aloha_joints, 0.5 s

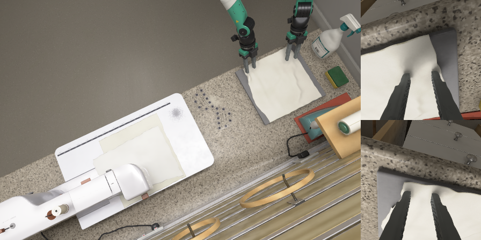R joints -25 -5 53 -18 -22 29, 260 -106 769, 47 10 -88, -20 98 0, 32. L joints -22 2 45 -16 -20 25, 296 103 769, 47 -9 -88, 19 98 0, 33. Torso joints 472. Base. Camera 573 -632 1944, -19 9 -98, 44 90 0
[-0.389, 0.043, 0.778, -0.282, -0.343, 0.442, 0.41, -0.444, -0.083, 0.929, -0.308, -0.378, 0.505, 0.40, 0.472, 0.000, 0.000, 0.000]

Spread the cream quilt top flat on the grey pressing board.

[-0.396, -0.016, 0.936, -0.235, -0.449, 0.400, 0.42, -0.447, -0.137, 1.065, -0.259, -0.464, 0.453, 0.41, 0.472, 0.000, 0.000, 0.000]
